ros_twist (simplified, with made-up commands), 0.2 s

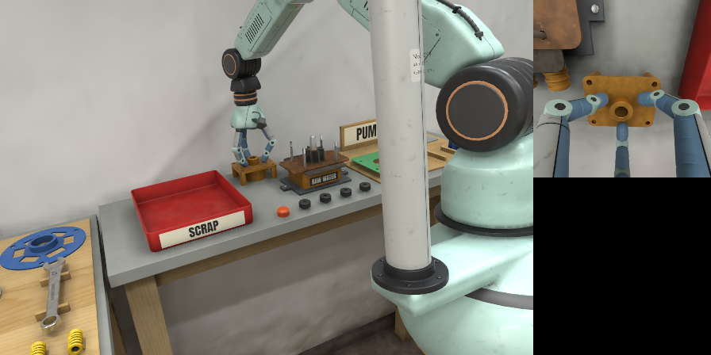R 543 161 48, -1 0 -100, 51 86 0, 48, tips 0 -30 145, 28 16 144, -30 17 145. Base. Camera -411 515 408, 86 -35 -38, -41 -91 -9

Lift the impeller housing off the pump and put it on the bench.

twist: {linear: {x: -0.004, y: -0.004, z: 0.118}, angular: {x: 0.00, y: 0.00, z: 0.00}}
gripper: {position: 0.034}
thumb: {thumb_x: 0.000, thumb_y: -0.090, thumb_z: 0.021}
index: {index_x: 0.092, index_y: 0.055, index_z: 0.032}
middle: {middle_x: -0.086, middle_y: 0.055, middle_z: 0.026}
cmd_vel: {linear: {x: 0.000, y: 0.000}, angular: {z: 0.00}}
